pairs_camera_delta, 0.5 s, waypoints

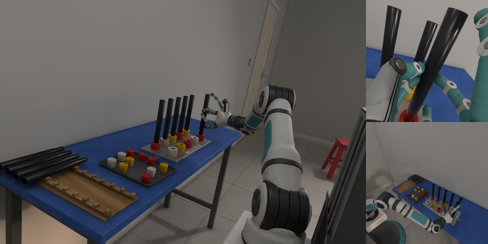R 119 -49 1414, -77 -28 57, 42 45 79, 66, tips 0 -18 146, 97 -32 140, 11 16 148, -50 68 147, -17 -7 147. Base. Camera 475, 17 -95 -26

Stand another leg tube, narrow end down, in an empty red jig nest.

position x=-5 y=+28 z=+7 rotation rx=+0.0 ry=+0.0 rz=+0.0 grip=-14 thumb thumb_x=+0 thumb_y=+4 thumb_z=-2 index index_x=+0 index_y=+0 index_z=+0 middle middle_x=-9 middle_y=-13 middle_z=-8 ring ring_x=+0 ring_y=+0 ring_z=+0 little little_x=+5 little_y=+3 little_z=-3 | base forward=+0 left=+0 turn_left=+0.1
